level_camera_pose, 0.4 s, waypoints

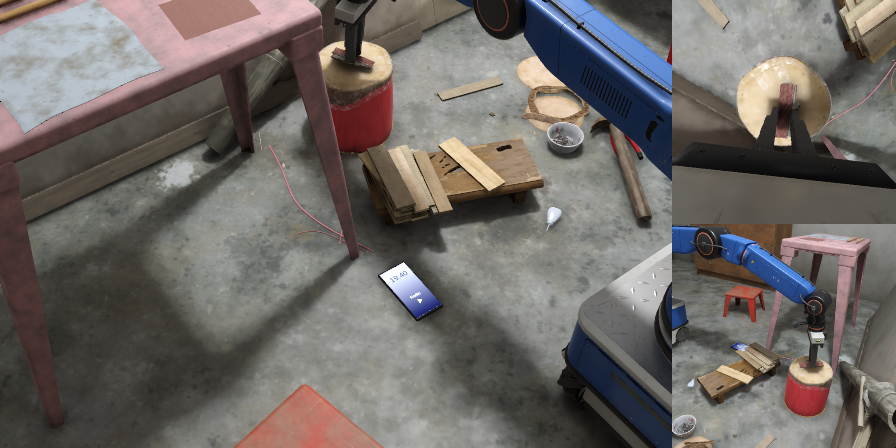R 23 1324 1695, -6 100 3, -46 0 -89, 21. Camera 1556, -1 75 66, 100 1 0
R506831674494600503454500411021

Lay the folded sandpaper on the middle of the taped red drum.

R506834674495600503454500411037
